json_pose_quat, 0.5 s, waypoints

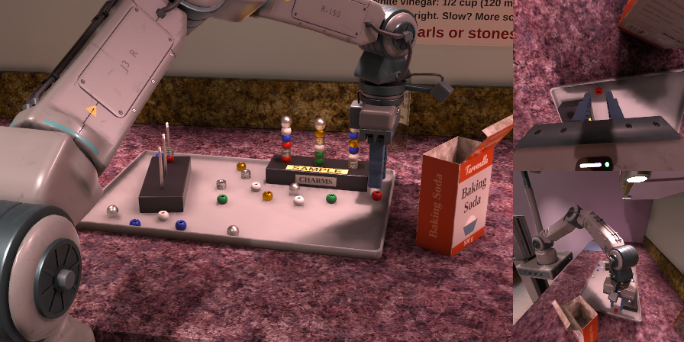R 625 -319 45, 0 1 -100, -99 15 0, 28. Base. Camera -440 -298 494, 91 14 -39, 15 -99 -1
{"arm": {"position": [0.625, -0.319, 0.045], "rotation": [0.002, -0.653, 0.757, 0.002], "gripper": 0.028}, "base": [0.000, 0.000, 0.000]}

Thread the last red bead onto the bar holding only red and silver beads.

{"arm": {"position": [0.624, -0.321, 0.019], "rotation": [0.002, -0.654, 0.757, 0.002]}}
